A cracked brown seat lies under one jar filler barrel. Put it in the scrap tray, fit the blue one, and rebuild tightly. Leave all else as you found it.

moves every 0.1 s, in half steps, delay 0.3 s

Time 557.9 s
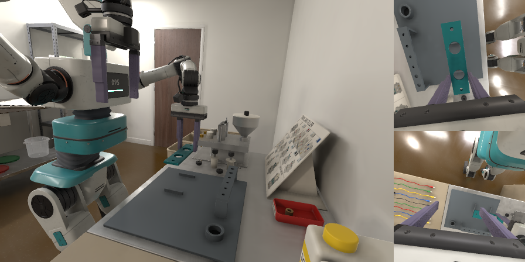C515 R454521380500600500524500597128e400478333 L499566439500600500405500532052e487486513

L555454600
L558470604
L560480606e484506567
L560490608e484508561
L560496608e485514557
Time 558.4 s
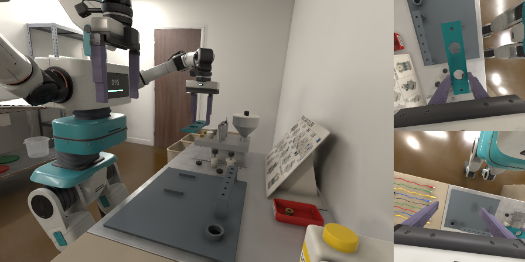C515 R454521380500600500524500597128e400478333 L513548463500600500405500532052e483483534

L560502608e487518549
L560504608e488518541
L560504608e491518533
L560504606e494516524
L555506600e497514516
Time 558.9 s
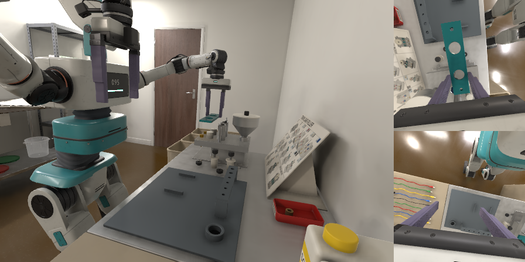C515 R454521380500600500524500597128e400478333 L530546493500600500405500532052e480487549

L550508587e501514508
L534514562e504512504
L519518534
L509510513
hold
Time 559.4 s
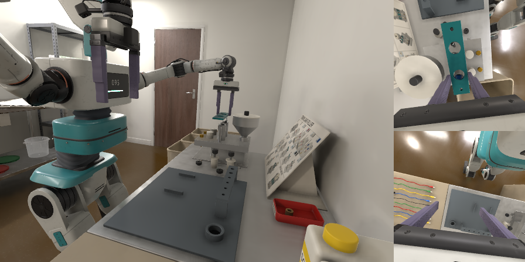C515 R454521380500600500524500597128e400478333 L545549519499600500405500532052e479492553

hold
hold
hold
hold
L500510500498498500500
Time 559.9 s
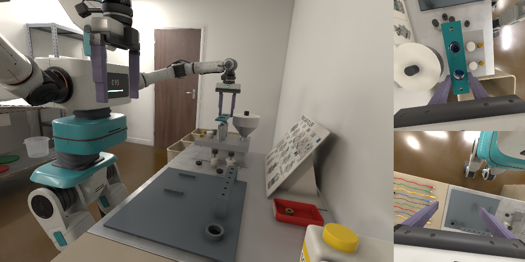C515 R454521380500600500524500597128e400478333 L547551522500600500405500532052e479492553

L500520500
L498524500
L498520500
L500518500
L500516500
hold
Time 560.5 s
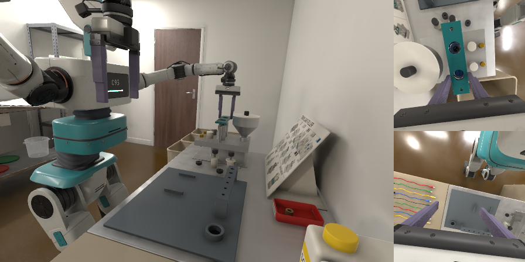C515 R454521380500600500524500597128e400478333 L547555522500600500405500531052e479494555

L500502500
hold
hold
L500500500500500500511
hold
hold
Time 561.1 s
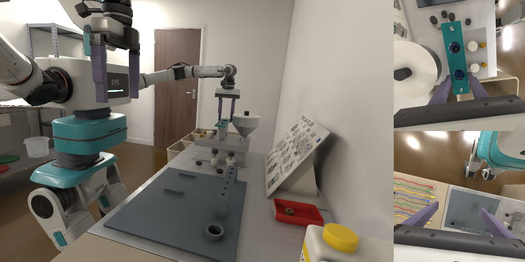C515 R454521380500600500524500597128e400478333 L547558522500600500405500531052e479495555

hold
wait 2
L498490498
L495470493
L476454476
L446452453
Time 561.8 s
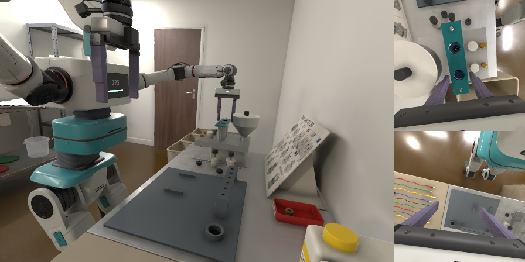C515 R454521380500600500524500597128e400478333 L547558522500600500405500531063e479495555

L422458434
L407472425e478476516
L410484413e490476501
L423492398e508478475
L442510392e520482456
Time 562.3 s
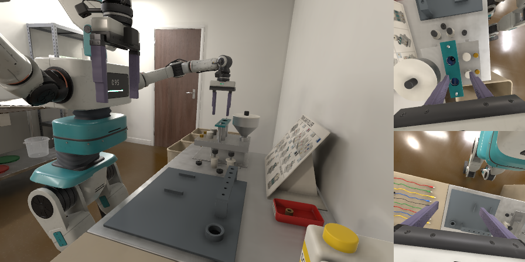C515 R454521380500600500524500597128e400478333 L533546511501600500405501531063e475489558

L455536397
L466568416
L477600444
L483622468
L488630481e521542488
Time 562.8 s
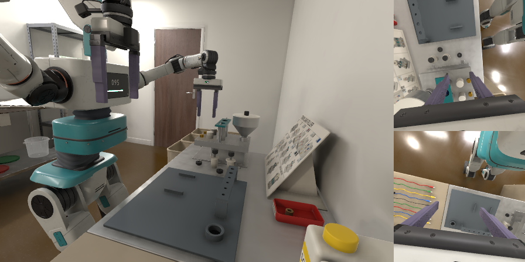C515 R454521380500600500524500597128e400478333 L516550484501600501405501531063e479486548

L493628489
L497618494
L498596498
L500568500
L500538500
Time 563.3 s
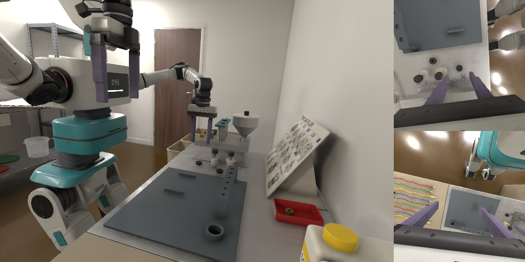C515 R454521380500600500524500597128e400478333 L512584477500600501405500531063e486499544

L500514500
hold
hold
L500514500500502500479
L500530500
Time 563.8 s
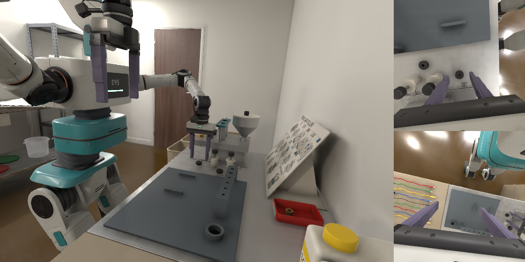C515 R454521380500600500524500597128e400478333 L512597477500600500405500531063e487504543

L502534500
L502528500
L500516500
hold
hold
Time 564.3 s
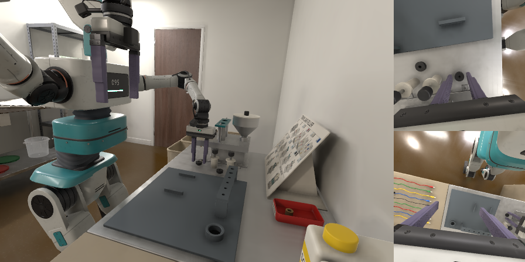C515 R454521380500600500524500597128e400478333 L512602477500600500405500532042e488507542

hold
hold
L500500500500500500460
L500500500500500500460
L500500500500500500460
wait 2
L500500500500500500471
hold
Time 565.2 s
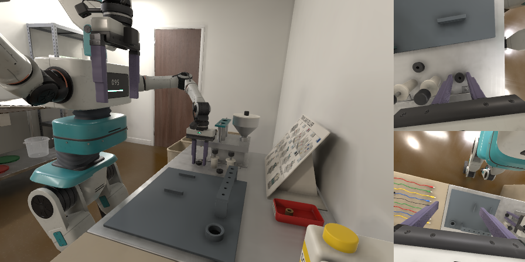C515 R454521380500600500524500597128e400478333 L512604477500600500405500532029e488507542

hold
L500490500
L500470500
L500448500500496500500e493470505
L500434502500488500500e491462505
L502422502500464502500
L504412504500428502500
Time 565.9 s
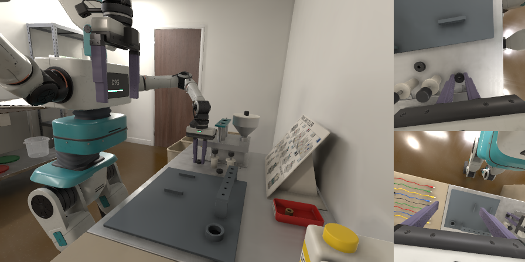C515 R454521380500600500524500597128e400478333 L512599477500600500405500532028e487504543

L505410509502404500500
L507416513502394500500e484454504
L511422515500392500500e479452508
L514426519500390500500
L518428526500390500500
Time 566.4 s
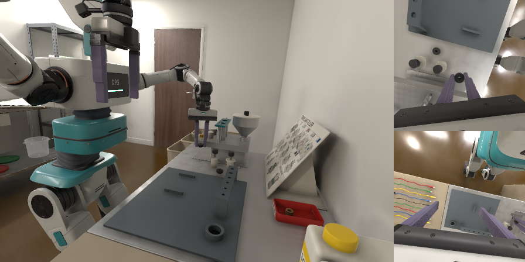C515 R454521380500600500524500597128e400478333 L513576478500600500404500473028e483492546

L523430532500390500500
L526436539502390500500
L532446545502392500500e479470508
L537456554500392500500e481474508
L541466560500390500500e483482510
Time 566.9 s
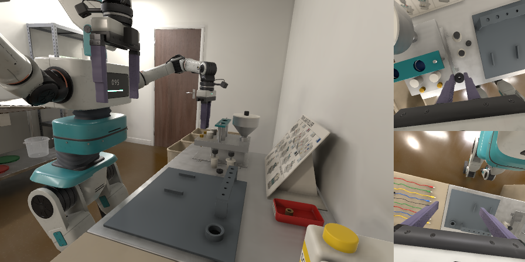C515 R454521380500600500524500597128e400478333 L518556485500600499477499403028e477483549

L542478562502390500500e489492509
L544486564502392500500e499510512
L544494566502392500500
L544500566502390498500e503518512
L546502567502390498500
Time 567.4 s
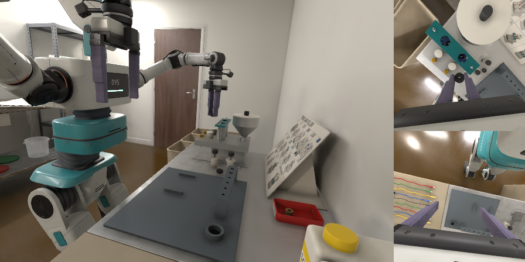C515 R454521380500600500524500597128e400478333 L529546501500600500573500431028e474480552

L546504565500392500500
L548506569500398500500
L549508573502410498500
L542514564502436498500e517522494
L530520541502468498500e514526497
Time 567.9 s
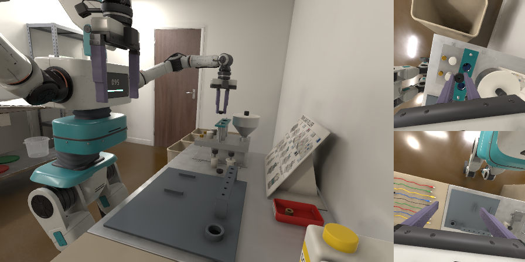C515 R454521380500600500524500597128e400478333 L542546519499600499596501528028e475484553

L516518522502488498500
L505508507
L502502502
hold
L500500500
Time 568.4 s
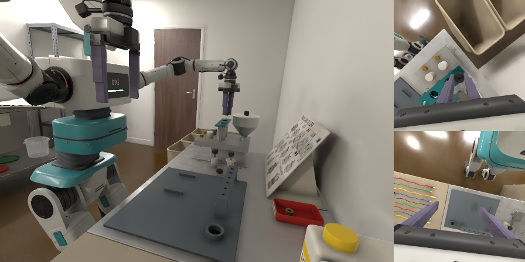C515 R454521380500600500524500597128e400478333 L550550531500600500576500565028e478488552

L500506500
L500514500500502500500
L500520498
L500520498
L500514500498518500500
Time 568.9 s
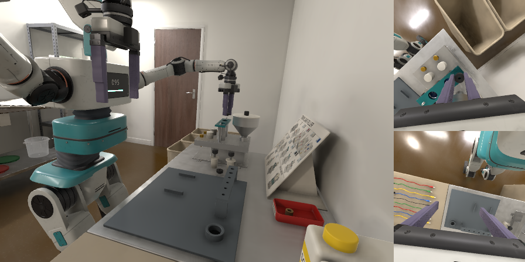C515 R454521380500600500524500597128e400478333 L550551531500600501577499564028e478489553

L500506500498550500500
L500504498500580502500
L500504498500600502500
L500504498500610500500
L500504500500612500500
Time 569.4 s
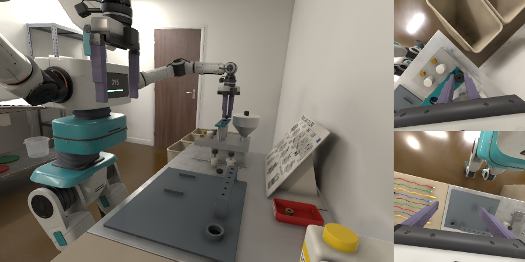C515 R454521380500600500524500597128e400478333 L550554531500600500591500542028e478490554

L500504500500612502500e500504500
L500504500500614502500
L500504500500614500500
L500504500500612502500
L500506500500612502500
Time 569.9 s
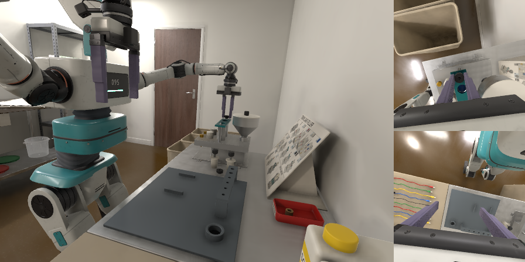C515 R454521380500600500524500597128e400478333 L550554531500600500583500444028e479492554

L500506500500614500500
L500506500500614500500
L500506500500612502500e502502498
L500504500500612502500
L500504500500614500500
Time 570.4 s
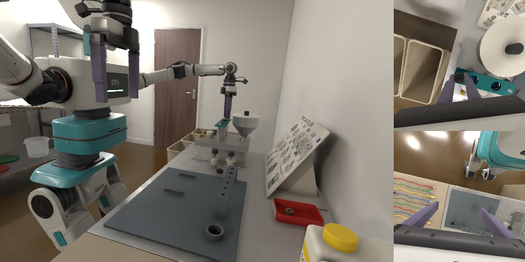C515 R454521380500600500524500597128e400478333 L550554532500600500490500400028e479495555

L500504500500614500500
L502504500500612500500
L502504500500612500500
L502504500500614500500
L502504500500614500500e504500496
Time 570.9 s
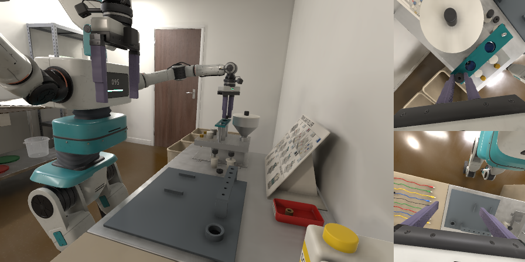C515 R454521380500600500524500597128e400478333 L550554532500600500408500461028e479496555

L502504500502612500500
L502504500502612500500
L502504498500614500500
L502504498500614500500
L502504498500612500500
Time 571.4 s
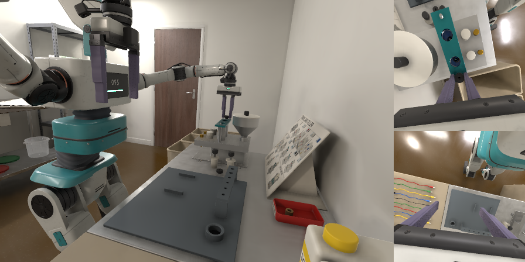C515 R454521380500600500524500597128e400478333 L550554532500600500421500562028e479497555

L502504498500586500500
L500504498502542500500
hold
hold
L500500500500500500500
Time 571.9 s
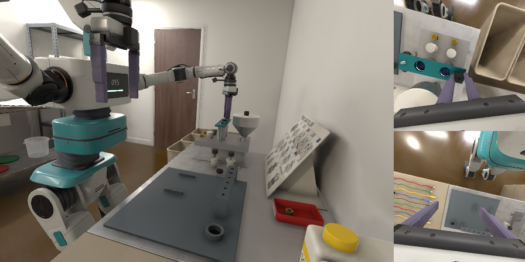C515 R454521380500600500524500597128e400478333 L550555532500600500501500600028e480498556

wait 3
L500502498500500500512
L502504498500498502500
L502504498500494502500
L502504498500482500500
L500502500500444500500
L498500502500404500500
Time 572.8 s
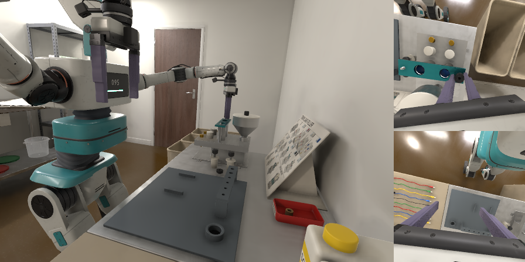C515 R454521380500600500524500597128e400478333 L550555531500600500501500600032e480498555

L498500500500386500500
L500500500500382500500
L500498500500382500500
L500498500500384500500e496490500
L500500500500384500500
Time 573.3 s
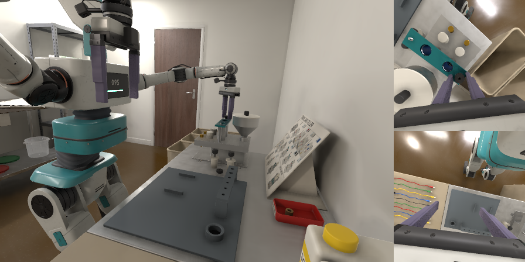C515 R454521380500600500524500597128e400478333 L550555531500600500433500574040e480498555

L500500500500384500500
L500500500500384500500
L500500500500382500500
L500500500500382500500
L500500500502384498500e498490500
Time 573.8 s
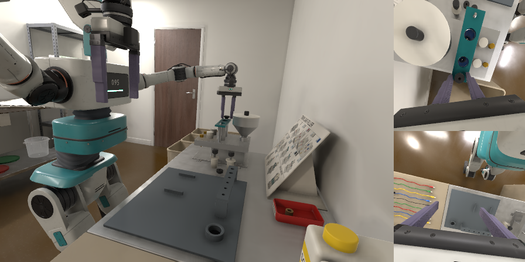C515 R454521380500600500524500597128e400478333 L550555531500600500404500472040e480497555

L500500500502384498500
L500498498500384500500
L500500500498382500500
L500500500500382500500
L500500502500384500500e498490498
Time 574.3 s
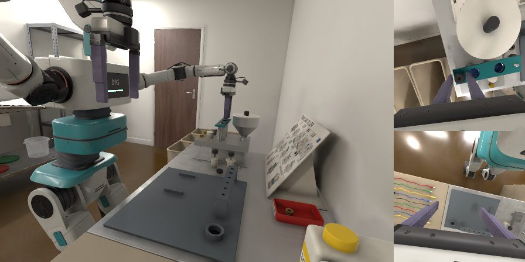C515 R454521380500600500524500597128e400478333 L550555531500600500483500401040e479495555

L500498500500384500500
L500498500500384500500
L500500500502384500500
L500500500502382500500
L500500500500382500500
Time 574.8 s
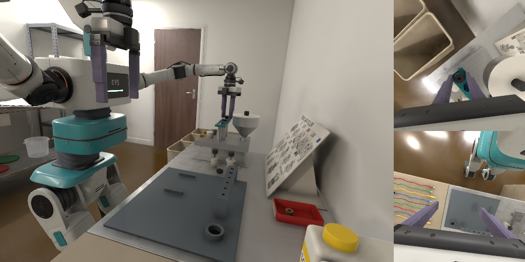C515 R454521380500600500524500597128e400478333 L550555531500600500581500442040e479494555

L500500500500384500500
L500500500500392500500e496490498
L500500500500432500500
hold
hold
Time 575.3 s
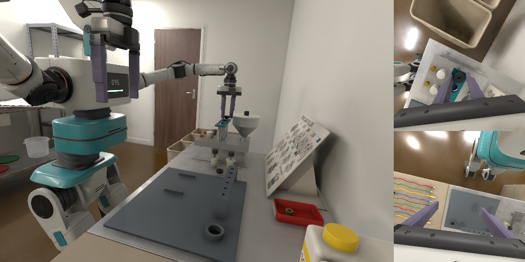C515 R454521380500600500524500597128e400478333 L550555531500600500588500547040e479492554

L500500500500500500500
hold
hold
L500500500500502500460
L500500500500504500500
L500500500500508500500
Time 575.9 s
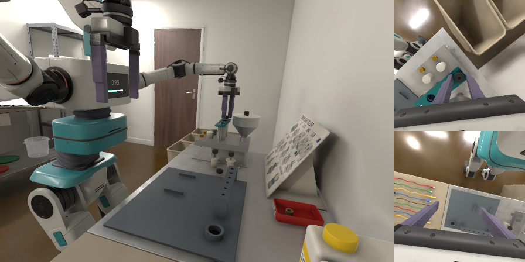C515 R454521380500600500524500597128e400478333 L550555531500600500577500564040e479492554

L500500500500518500500
L500500500500556500500
L500500500500596500500
L500500500500614500500
L500500500500618500500
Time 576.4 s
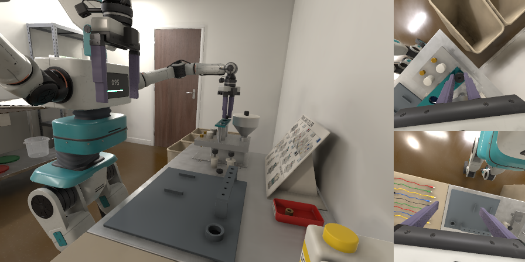C515 R454521380500600500524500597128e400478333 L550555531500600500589500545029e479492554

L500500500500616500500
L500500500500616500500e500498500
L502500500500618500500
L502500500500618500500
L502500500500616500500
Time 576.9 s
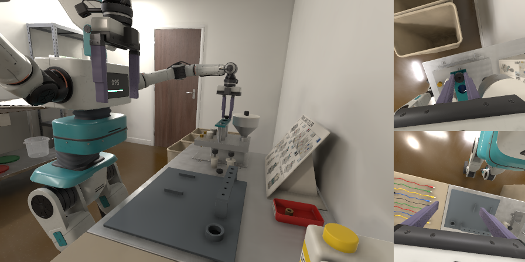C515 R454521380500600500524500597128e400478333 L550555531500600500581500441029e479494555

L502500500500616500500
L502500500500618500500
L502500498500618500500
L502500498500616500500
L502500498500616500500e504500496
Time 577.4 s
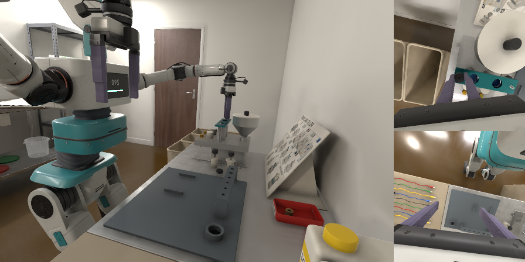C515 R454521380500600500524500597128e400478333 L550555532500600500481500402029e479496555

L502500498500618500500
L502500498500618500500
L502500498500616500500
L500500498500616500500
L500500498500618500500
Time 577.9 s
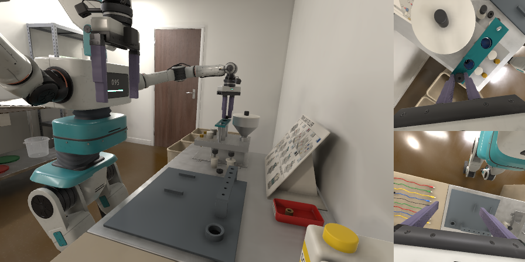C515 R454521380500600500524500597128e400478333 L550555532500600500404500474029e479497555

L500500498500618500500e504498496
L500500498500616500500
L500500498500616500500
L500500498500618500500
L500500498500610500500
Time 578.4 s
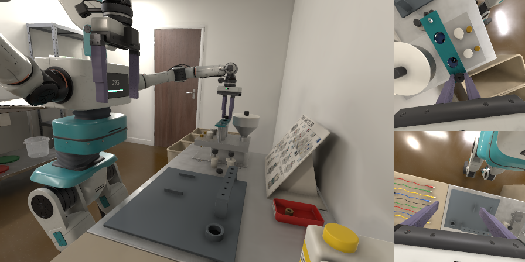C515 R454521380500600500524500597128e400478333 L550555532500600500434500575029e480498555

L500500498500568500500
hold
L500500500500504500500
hold
hold
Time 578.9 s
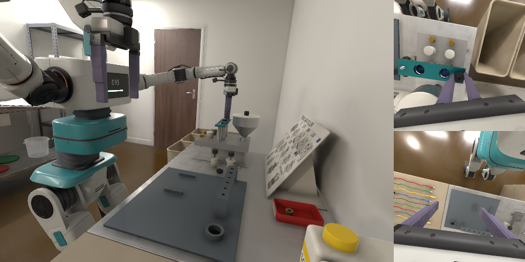C515 R454521380500600500524500597128e400478333 L550555532500600500503500600029e480499555

L500500500500498500511
L500500498500496500500
L500500498500492500500
L500500500500482500500
L500500500500444500500
L500500502500404500500e498492500
L500500500500386500500
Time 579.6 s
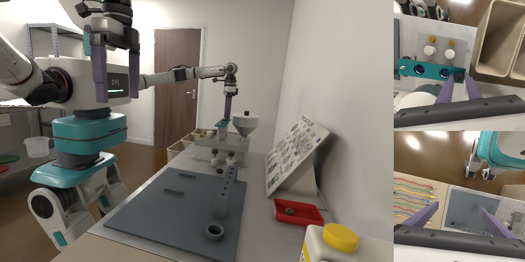C515 R454521380500600500524500597128e400478333 L550555531500600500498500600040e480499555

L500500500500382500500
L498500500500384500500
L500500500500384500500
L500500500500382500500
L500500500500382500500e498490498
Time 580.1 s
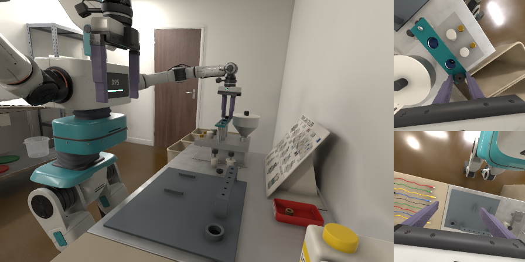C515 R454521380500600500524500597128e400478333 L550555531500600500418500557040e480498555

L500500500500384500500
L500500500500384500500
L500500500500384500500
L500500500500384498500
L500500500500382498500
